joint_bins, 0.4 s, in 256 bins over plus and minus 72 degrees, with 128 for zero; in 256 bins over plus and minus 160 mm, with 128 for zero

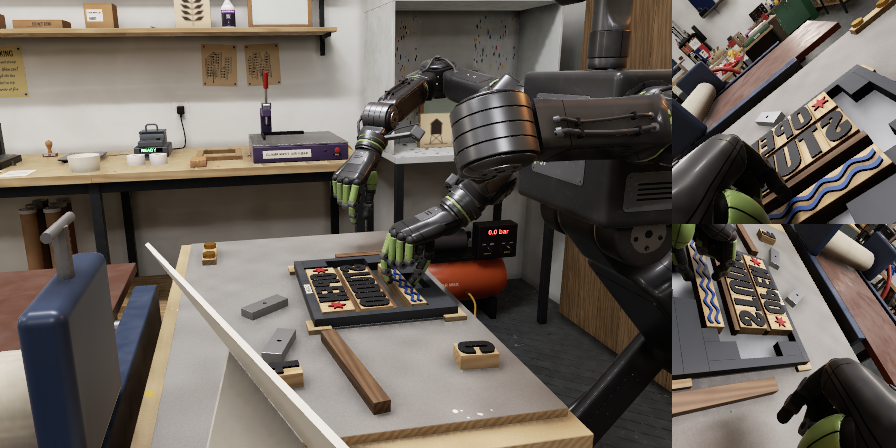R joints 134 73 -143 127 89 -37 6, 397 -238 90, 1 0 -100, 71 70 0, 15, tips 15 25 124, 15 68 125, 7 43 74, -10 40 66, -21 39 59. L joints 93 14 -115 132 33 -99 125, 385 17 42, 24 0 -97, -97 -2 -24, 15, tips 16 -26 124, 15 -66 125, 6 -45 63, -10 -43 56, -22 -42 51. Torso joints 384. Base. Camera 657 906 386, -17 -95 -26, -98 18 -2

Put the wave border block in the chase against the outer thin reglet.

128 128 128 128 128 128 128 42 128 128 128 128 128 128 128 128 128 128 128 128 128 128 128 127 121 117 128 110 115 136 38 128 128 128 128 128 128 128 128 131 128 129 129 127 128 129 127 128 128 128
